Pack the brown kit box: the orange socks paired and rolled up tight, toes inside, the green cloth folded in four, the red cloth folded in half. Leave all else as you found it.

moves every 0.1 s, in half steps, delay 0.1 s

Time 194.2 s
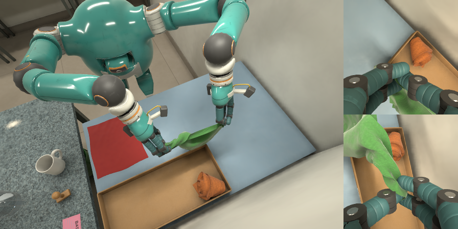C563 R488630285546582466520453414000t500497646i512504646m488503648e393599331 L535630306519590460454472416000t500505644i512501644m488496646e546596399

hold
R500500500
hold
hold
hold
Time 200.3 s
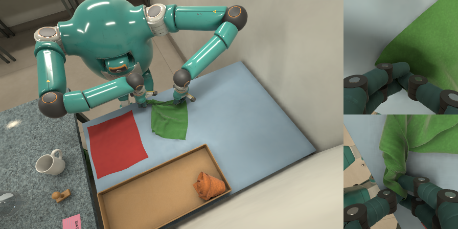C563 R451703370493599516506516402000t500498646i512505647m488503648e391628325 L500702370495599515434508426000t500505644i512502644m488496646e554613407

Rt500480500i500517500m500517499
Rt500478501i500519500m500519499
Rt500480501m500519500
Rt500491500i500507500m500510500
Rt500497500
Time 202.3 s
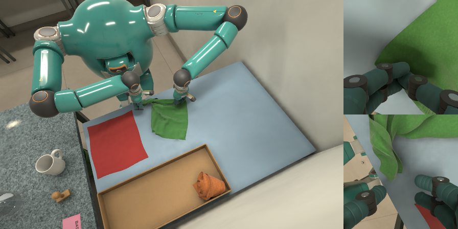C563 R447695366493599516506516401032t500475645i512524646m488524647e386623324 L500702370495599515434508426000t500505644i512502644m488496646e554613407

R497486493
hold
hold
R507500485498498498500 L500500500500498500500
R519500469498496498500 L500500500500496500500
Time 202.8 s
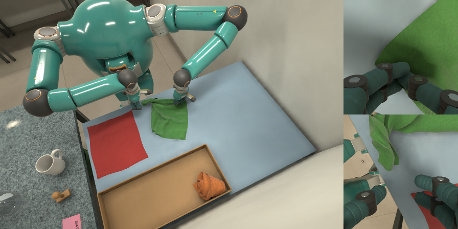C563 R446691365493598516506516401032t500475645i512524646m488524647e384621323 L500702370495599515434508426000t500505644i512502644m488496646e554613407

R532502450497492497500 L500500500500492500500
R542504434495488497500 L500500500500490500500
R548504425493486494500 L500500500500490500500
R550504423491486494500 L500500500500490500500
R550502423491486494500 L500500500500488500500
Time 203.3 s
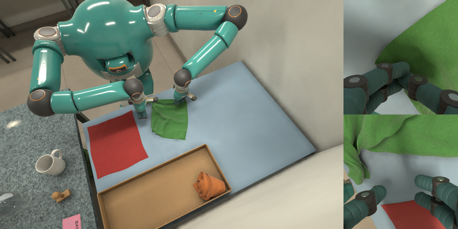C563 R455692350495599512515512402032t500475645i512524646m488524647e387623324 L500702370494599515439508421000t500505644i512502644m488496646e555613407

R551502428493486494500 L500500500500488500500
R559506439493486494500 L500500500500490500500
R568508454491486494500 L500500500500490500500
R577508468491486494500 L500500500500490500500
R583510476491486494500 L500500500500490500500
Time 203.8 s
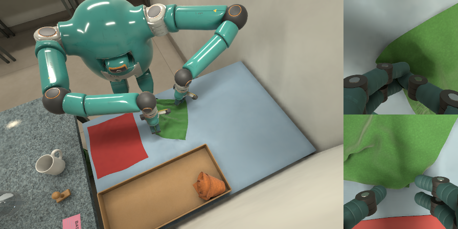C563 R471694332499600505528505404032t500475645i512524646m488524647e398625328 L500701370493599514448508415000t500505644i512502644m488496646e555613408

R584512480491486494500 L500500500500490500500
R582512482493486494500 L502500500500490500500
R573518486495490495500 L502500500500492500500
R559522491495494495500 L500500500500494500500
R540520495497496497500
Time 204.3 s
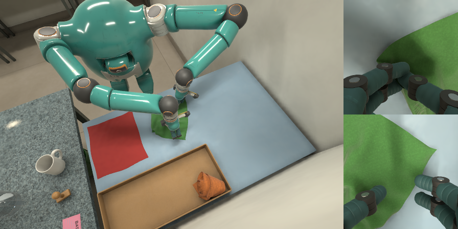C563 R493697327503600499540498408032t500475645i512524646m488524647e419630341 L500702370491599513456508411000t500505644i512502644m488496646e555613409

R523516497
hold
hold
R500500500
hold
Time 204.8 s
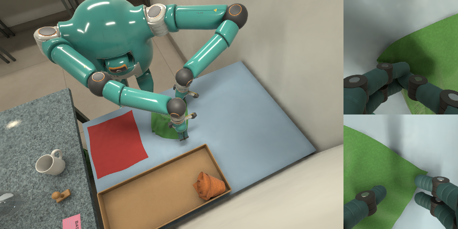C563 R499701326504600498542496409032t500475645i512524646m488524647e426633349 L500701370491599513457508410000t500505644i512502644m488496646e555613409

R500502502
R501506504
R503512507
R502520509498500500500
R502522511
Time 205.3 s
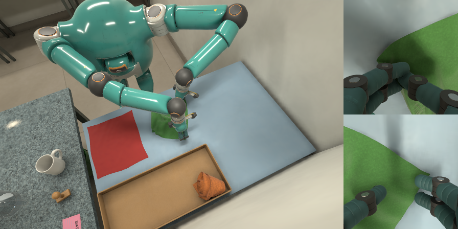C563 R499702327504600498542496409032t500475645i512524646m488524647e426633349 L500701370491599513457508410000t500505644i512502644m488496646e555613409

R501518506
R502514502
R500510500
R500508500
hold
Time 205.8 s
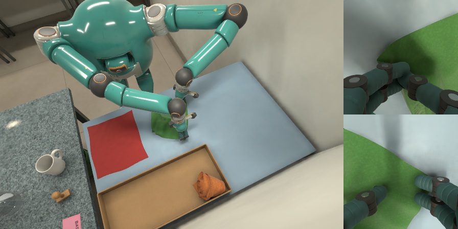C563 R500706328504600497542496409031t500476645i512524646m488524647e426635349 L500701370491599513457508410000t500505644i512502644m488496646e555613409

Rt500499501
hold
Rt500498501
Rt500502501i500496500m500495499
Rt500503501i500495500m500494500
hold
Rt500504500i500495500m500495500
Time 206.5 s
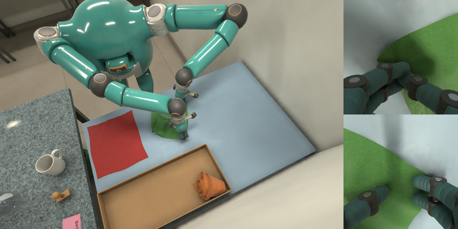C563 R500706329504600498542496409025t500478645i512521647m488520647e426635349 L500701370491599513457508410000t500505644i512502644m488496646e555614409

Rt500504500i500495500m500494499
R500506498i500495500m500494500
Rt500503501i500495500m500495500
Rt500503501i500495500m500495500
Rt500503501i500495500m500495500
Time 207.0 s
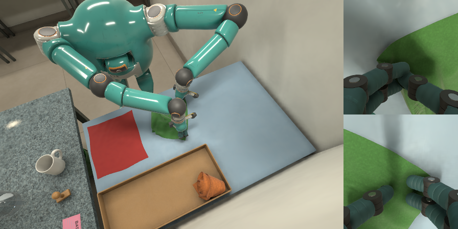C563 R500706329504600497542496409012t500484645i512514647m488512647e426635349 L500701370491599513457508410000t500505644i512502644m488496646e555614409

Rt500503501i500495500m500495500
R499506496t500504501i500495500m500495500
Rt500504501i500495500m500495500
R500508498t500504500i500495500m500495500
Rt500504500i500495500m500495500
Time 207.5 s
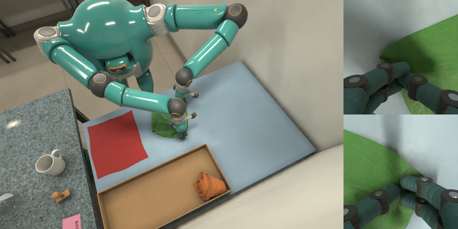C563 R500706328504600497542496409000t500491645i512507647m488505647e426635349 L500701370491599513457508410000t500505644i512502644m488496646e555613409

Rt500504501i500495500m500495500
Ri500495500m500499500
Rt500503499i500497499m500497499
R500508498t500510495i500491496m500490496
R500506498t500516492i500487493m500485493
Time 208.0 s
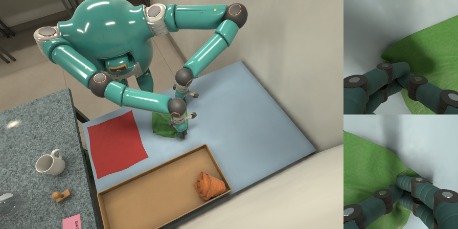C563 R500706328504600497542495409000t500493646i512503647m488504647e426635349 L500701370491599513457508410000t500505644i512502644m488496646e555614409

Rt500518491i500486493m500484493
R498506500
Rt500516491
hold
R500504500
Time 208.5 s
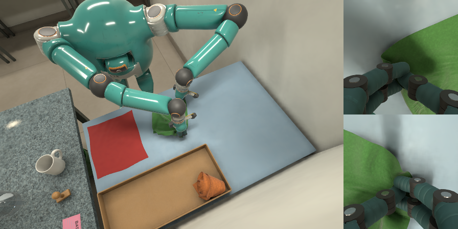C563 R500706328504600497542495409000t500497644i512500646m488497645e426635349 L500701370491599513457508410000t500505644i512502644m488496646e555614409

hold
R500502500 L500500500
R500476500 L500484500
R500440500 L500464500
R500440500 L500468500
R500472502
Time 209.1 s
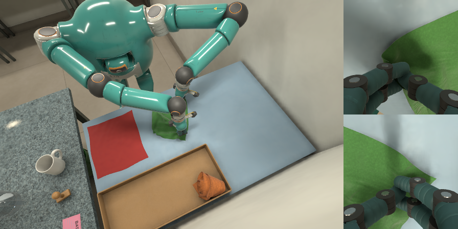C563 R500700328504600497542495409000t500497644i512500646m488497645e425632348 L500698370491599513457508410000t500505644i512502644m488496646e555612411

L500498500
Rt500497501i500503500m500506501
Rm500507501 L500500500
Rt500498501
Rt500507497i500494497m500498498
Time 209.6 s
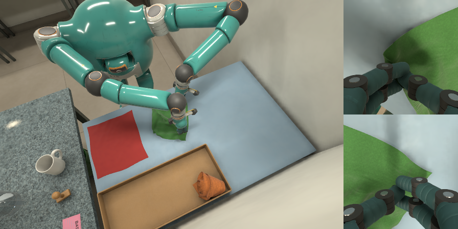C563 R500697328504600497542495409000t500496644i512503647m488499645e425630347 L500696370491599513457508410000t500505644i512502644m488496646e555611411

Rt500508496i500492496m500497498
Rt500502499i500496498m500501500
Rt500497501i500499500m500504502
Rm500504501
Rt500498500
Rt500498500
hold
Rt500498500
Rt500496501i500500499m500506502
R500502500t500487502i500509501m500514503
R498504500t500477502i500515500m500524503
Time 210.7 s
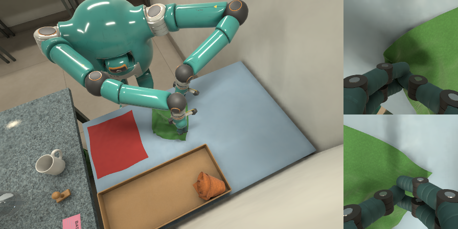C563 R500697328504600497542495409000t500495643i512503646m488502645e425630347 L500696370491599513457508410000t500505644i512502644m488496646e555611411

R498506500500498502500t500477501i500521501m500524502
R500506500t500485500i500517500m500516500
R500506502502498500500t500494500
R500506500502498500500
R500508500m500500499
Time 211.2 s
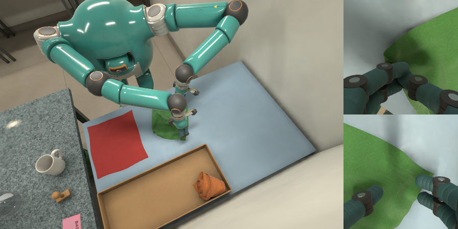C563 R499698328503600498543496410039t500471645i512526647m488528647e425631348 L500696370491599513457508410000t500505644i512502644m488496646e555611411

R500508502500498502500t500501500
R498506500
R500506500
R500506500t500501500
R500506502502498502500t500501500m500499500
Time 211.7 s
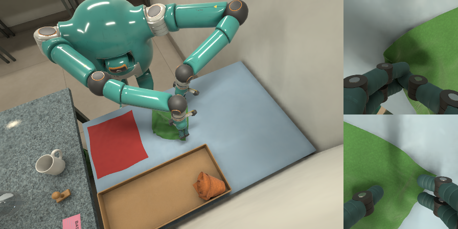C563 R499700328503600497544497410039t500471645i512527647m488527646e426632349 L500696370491599513457508410000t500505644i512502644m488496646e555611411

R500506502
R500506500
R498504498
R500502500500498500500
hold
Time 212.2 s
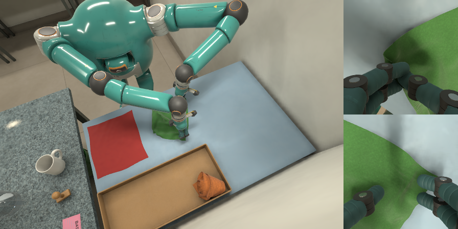C563 R499701329501600498545498411038t500472645i512527647m488526646e427633350 L500696370491599513457508410000t500505644i512502644m488496646e555611411

R500500500
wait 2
R500508500
R500516500498502500500
R500522500
R500522500
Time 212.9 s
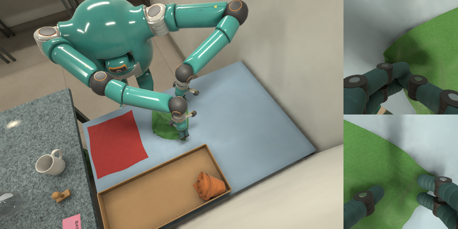C563 R499703329502600498545497411038t500472645i512527647m488526646e427634350 L500696370491599513457508410000t500505644i512502644m488496646e555611411

R500516502
R500510500
hold
hold
hold
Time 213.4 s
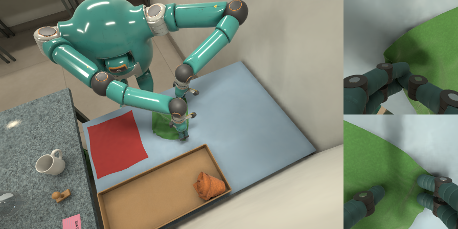C563 R499706329502600498545497411037t500473645i512527647m488526646e427635351 L500696370491599513457508410000t500505644i512502644m488496646e555611411

Rt500504501i500495500m500495500
hold
Ri500495500
R502508498t500505500i500495500m500495500
Rt500505500i500495500
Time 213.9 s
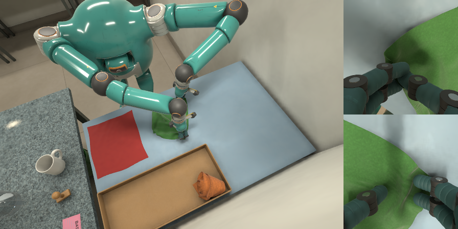C563 R499706329501600498545498411029t500476645i512522647m488522646e427636351 L499696370491599513457508410000t500505644i512502644m488496646e555611411

Ri500495500m500496500
R500506498t500504500i500495500m500495500
Rt500504501i500495500
Ri500495500m500495500
R500508498t500503501i500495500m500495500
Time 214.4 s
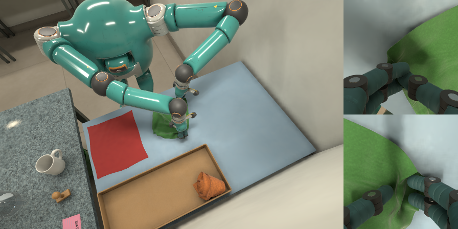C563 R499706329501600498545497411015t500483645i512515647m488515646e427636351 L500696370491599513457508410000t500505644i512502644m488496646e555611411

Rt500504500i500495500m500495500
Rt500504500i500495500m500495500
Rt500504500i500495500m500495500
R500506500t500503501i500495500m500495500
Rt500503501i500495500m500495500
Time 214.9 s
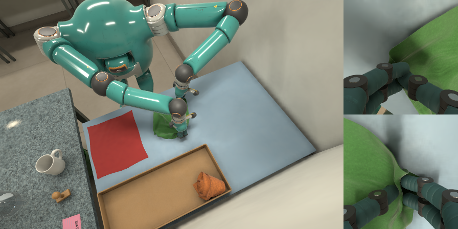C563 R499706329502600497545497411001t500490645i512508646m488508646e427636351 L500696370491599513457508410000t500505644i512502644m488496646e555611411

R500508500t500503501i500495500m500495500
Rt500504500i500495500m500495500
Rt500499500i500495500m500494500
R500508500t500505498i500495498m500496498
Rt500512494i500490495m500491495
R500508502t500519491i500487493m500487493
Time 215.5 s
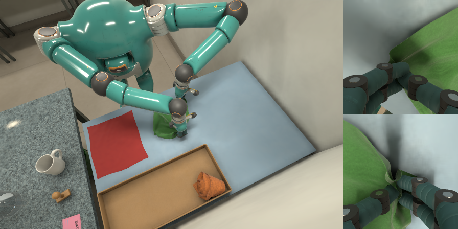C563 R499706328502600497545497411000t500490646i512503647m488504647e427635351 L500696370491599513457508410000t500505644i512502644m488496646e555611411

Rt500519491i500486493m500486493
hold
hold
R496494499500502500500 L503494497498504500500
R493480496500506500500 L505486495496508499500
R490458491502512498500 L506474491492512498500
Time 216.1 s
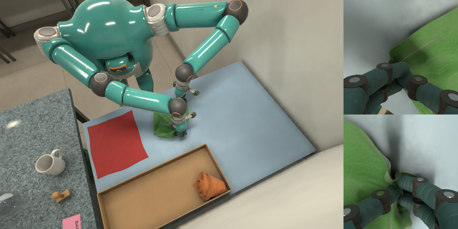C563 R499705328502600497544497410000t500491646i512504647m488504647e427635350 L500695370492599512455507411000t500505644i512502644m488496646e555611411

R486440491502516498500 L507466489491518496500
R482432490502518498500 L509464488489520495500
R480432487503518497500 L511462486488522497500
R479430485503522497500 L515452479488528497500
R479426485501528496500 L517440471491534496500
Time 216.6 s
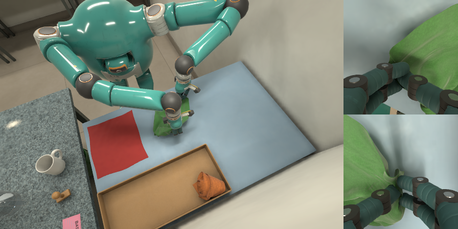C563 R494688325504600499529498404000t500491646i512504647m488504647e420626342 L503685366496600503439500420000t500505644i512502644m488496646e556608416

R475422484501532496500 L521430464493540496500
R473420482501536494500 L524424456492544498500
R474418480501538494500 L527420455492546498500e495478505
R474418480501538496500 L529420455493546496500
R476420478499536494500 L528422451491544496500
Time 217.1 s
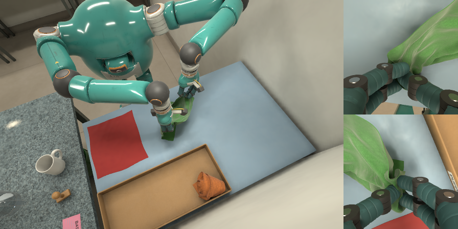C563 R488666320508600497496498400000t500491646i512504647m488504647e410613336 L509665355498600495413496450000t500505644i512502644m488495646e555603418

R481424477498536491500 L526424447491542496500
R486430472497534487500 L528428439489538493500
R493432468495530485500 L527432434485536493500
R497432467493530484500 L528434430485534493500
R500434465491530484500 L528436430486530491500e485482468
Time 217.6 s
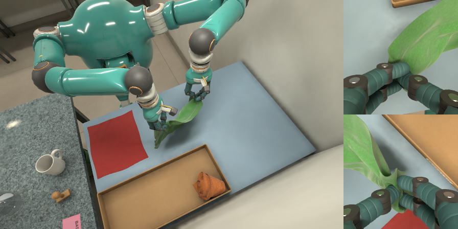C563 R484646312517598490464497407000t500491646i512504647m488504647e402603334 L517644338500599484401498486000t500505644i512502644m488495647e553600413

R503440462492526482500 L528442429486528491500
R506450456491522484500 L529450427484524490500
R517464444489516485500 L531466425484518490500
R527476436487510485500 L534478424484512490500
R530486433487506485500 L536486424484506490500
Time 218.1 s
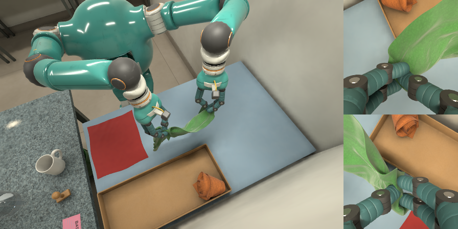C563 R487632299529593477445496416000t500491646i512504647m488504647e401597335 L525631318504595470400506508000t500505644i512502644m488495647e548597404

R528488432487506487500 L533488426485504493500
R522492448488504489500 L525492442487504493500
R516494465491502494500 L517494463491502494500e491496486
R508496483495502497500 L508496481
R503498497 L501498494498500500500
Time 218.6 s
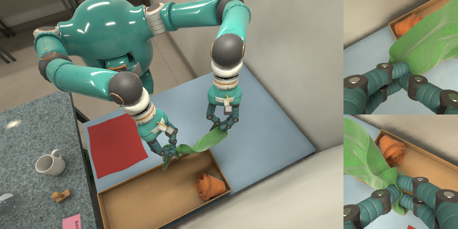C563 R493630285536587468442494419000t500491646i512504647m488504647e408599339 L532628302508591460401513510000t500505644i512502644m488495647e545597395

hold
hold
hold
hold
hold
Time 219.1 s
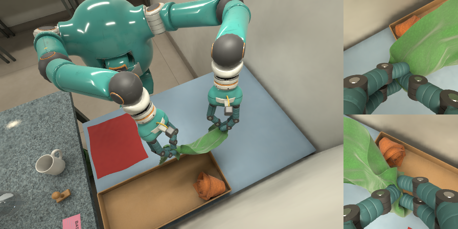C563 R493629285536587467441494419000t500491646i512504647m488504647e408599339 L532628302508591460401513510000t500505644i512502644m488495647e545597395

hold
hold
hold
hold
hold
